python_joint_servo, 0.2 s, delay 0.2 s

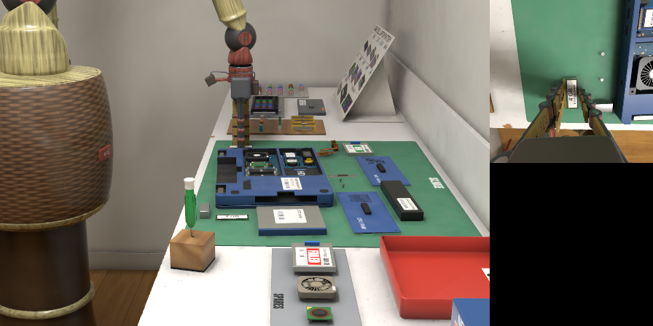R joints -33 27 40 91 0 21 18, 463 288 25, 0 0 -100, 26 -97 0, 29. Torso joints 299. Base. Camera 939 -1521 511, -24 93 -28, 97 25 -1
arm.servo_j([-0.585, 0.473, 0.707, 1.585, 0.005, 0.375, 0.317])
arm.gripper.move(0.029)
torso.move(0.299)
base.move(0.000, 0.000, 0.000)

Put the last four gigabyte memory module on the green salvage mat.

arm.servo_j([-0.583, 0.481, 0.711, 1.580, 0.011, 0.364, 0.308])
arm.gripper.move(0.044)
